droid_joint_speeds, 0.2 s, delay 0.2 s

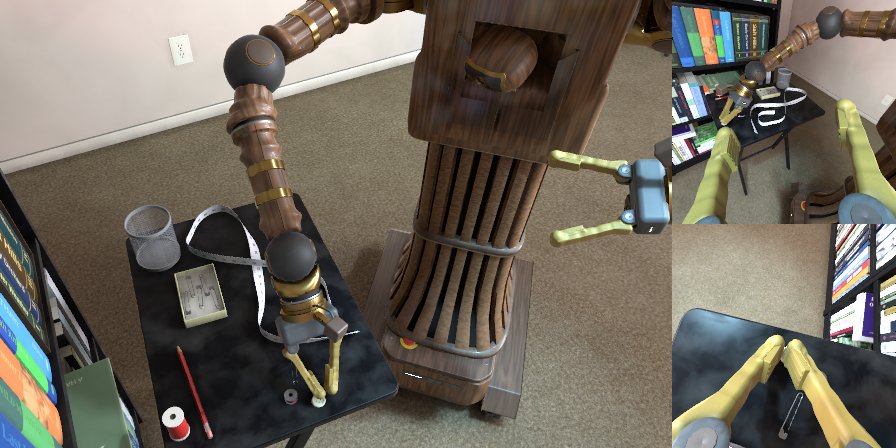R joints 85 30 59 69 101 20 -5, 637 -165 249, 45 38 -80, 64 -76 0, 3. L joints 136 -7 -15 117 -91 93 -137, 420 93 522, 8 -97 -23, -91 -17 39, 100. Torso joints 289. Camera 1014 -30 1020, -66 -21 -72, -30 95 1

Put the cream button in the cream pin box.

[-0.06, -0.02, 0.03, -0.05, 0.02, -0.01, -0.06, 0.94, 0.00, 0.00, 0.00, 0.00, 0.00, 0.00, 0.00, 0.00, 0.000]
